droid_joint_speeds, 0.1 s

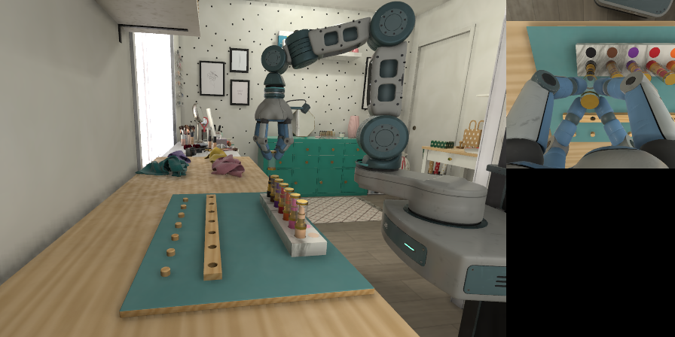R joints 50 -38 -6 116 0 70 -70, 448 -191 173, 0 0 -100, 54 84 0, 19, tips 0 -20 157, 18 0 157, 0 18 157, -19 0 157. Torso joints 485. Base. Camera 466 597 282, 5 -98 -20, -100 -5 2

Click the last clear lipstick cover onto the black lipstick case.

[0.01, -0.03, 0.12, 0.30, 0.00, -0.42, 0.02, 0.97, 0.000, 0.000, 0.000, 0.000, 0.000, 0.000, 0.000, 0.000, 0.000, 0.000, 0.000, 0.000, 0.000, 0.000, 0.000, 0.00]
